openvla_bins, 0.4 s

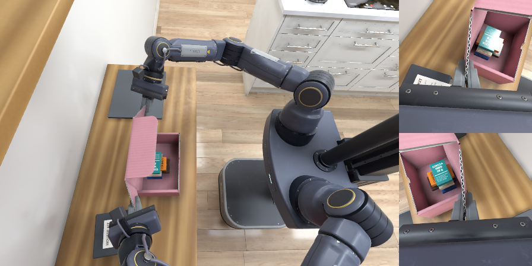R -192 -63 680, -28 90 33, -94 -32 8, 2. L -184 197 556, -31 -30 90, 93 -30 22, 2. Base. Camera 1614, 7 -43 -90

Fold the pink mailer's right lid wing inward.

138 133 126 124 154 181 0 138 123 131 132 101 75 1 128 128 128
